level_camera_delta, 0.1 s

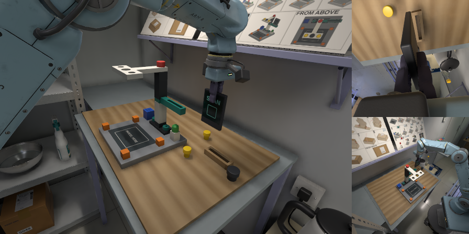R 117 169 475, 0 100 0, 81 0 59, 9. Camera 392, 2 44 90, 100 -5 0

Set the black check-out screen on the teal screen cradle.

R458468525500500500491
